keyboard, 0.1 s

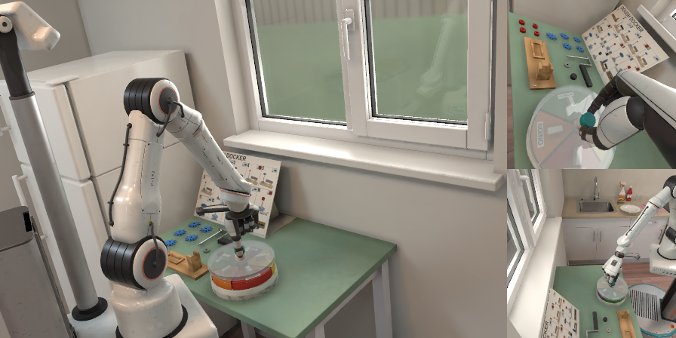R -171 829 1462, -2 100 -1, -6 0 100, 15, tips 22 41 177, 22 90 178, 10 64 89, -14 61 79, -31 59 72. Base. Camera 957, -5 36 93, 99 15 0

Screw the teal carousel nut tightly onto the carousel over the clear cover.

> e4 x15
